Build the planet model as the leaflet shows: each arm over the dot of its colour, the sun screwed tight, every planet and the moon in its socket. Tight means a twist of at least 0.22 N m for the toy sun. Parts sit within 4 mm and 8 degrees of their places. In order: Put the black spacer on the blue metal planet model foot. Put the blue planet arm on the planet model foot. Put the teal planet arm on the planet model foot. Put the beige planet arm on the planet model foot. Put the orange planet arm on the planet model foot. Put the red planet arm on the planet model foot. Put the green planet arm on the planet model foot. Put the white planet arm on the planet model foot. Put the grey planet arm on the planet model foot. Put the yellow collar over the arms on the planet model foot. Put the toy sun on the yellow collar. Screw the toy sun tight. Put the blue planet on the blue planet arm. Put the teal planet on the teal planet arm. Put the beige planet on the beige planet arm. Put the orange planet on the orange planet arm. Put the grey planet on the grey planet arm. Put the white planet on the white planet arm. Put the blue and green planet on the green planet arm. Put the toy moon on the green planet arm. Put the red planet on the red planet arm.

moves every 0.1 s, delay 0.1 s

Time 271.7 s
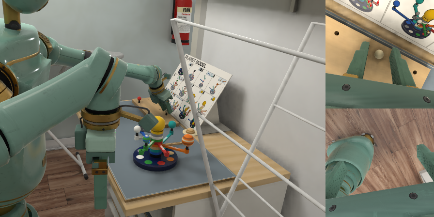C521 R479589379500600500516500401110e434551325 L516636602538587532564500423034e424580589

hold
hold
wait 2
L500499501500500500488
L499499501499500499466
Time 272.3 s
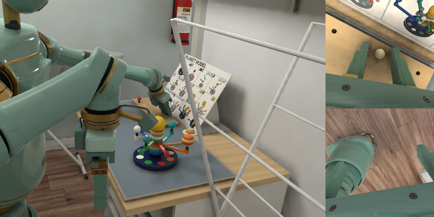C521 R479589379500600500516500401110e434551325 L516638602538587532564500423034e424581588

hold
L500499500500500500500
L500500500
hold
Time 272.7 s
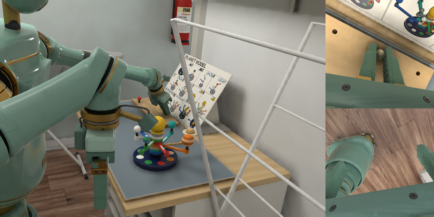C521 R479589379500600500516500401110e434551325 L516638602539587531564499423012e423581588

hold
L499494500
L499487500
L500476499
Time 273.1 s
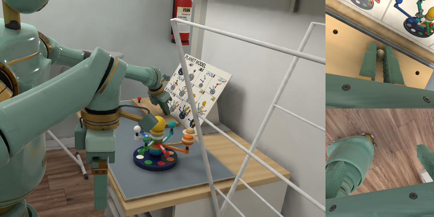C521 R479589379500600500516500401110e434551325 L516636602539587532564499423012e423580588

L499469495
L496471480500500501500
L493476464
L491481451
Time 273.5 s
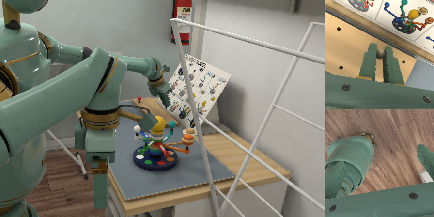C521 R479589379500600500516500401110e434551325 L515624596539587532564500423012e422576590

L490483445
L489484443
L489484443
L489484443500500501500
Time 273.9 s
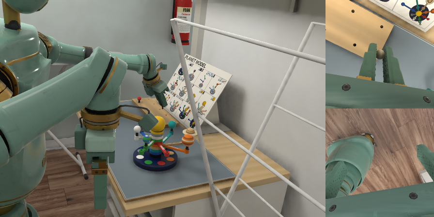C521 R479589379500600500516500401110e434551325 L510616572539586532564500423012e425576589

L489485443
L489484442
L489484443
L488484442
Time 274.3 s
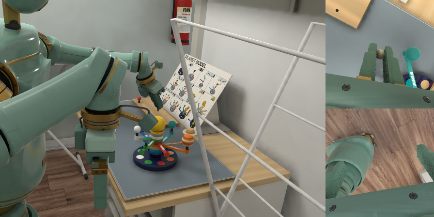C521 R479589379500600500516500401110e434551325 L506610548539586532564500423012e435575584

L488484442
L489484443
L489483443
L488483443500500501500
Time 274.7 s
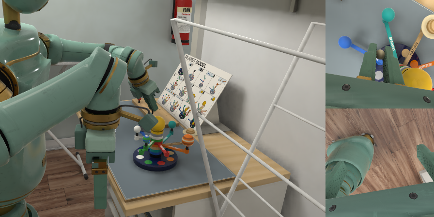C521 R479589379500600500516500401110e434551325 L501603523539586532564500423012e451567573

L488484442
L489484443
L489485443
L488494443e520481445
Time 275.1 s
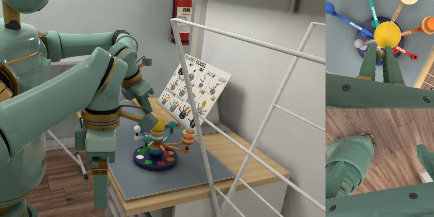C521 R479589379500600500516500401110e434551325 L496596498539586532564500423012e466551555

L488506446e516496447
L492525460e511515461
L495539475499500500500e506530475
L497537489e503532489
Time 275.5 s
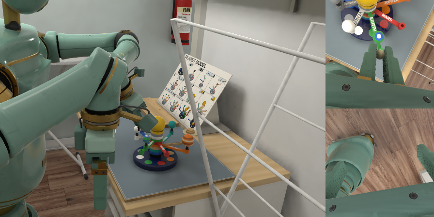C521 R479589379500600500516500401110e434551325 L492602477538586533564501423012e473548533

L498526497e500525498
L499514500
hold
L499501500
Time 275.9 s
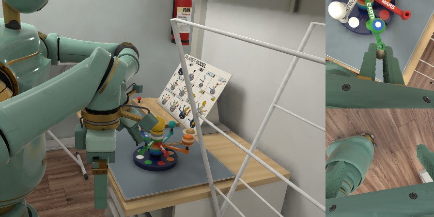C521 R479589379500600500516500401110e434551325 L492612476539587532564500423012e473558530

hold
hold
L502500501
L504501502
L504502502
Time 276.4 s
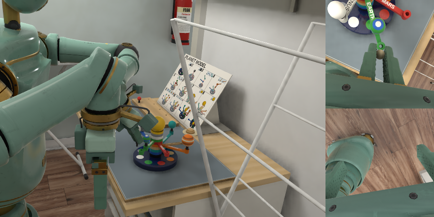C521 R479589379500600500516500401110e434551325 L492612476539587532564500423012e473559530

L504502502
L505502502
L505502502
L503503502
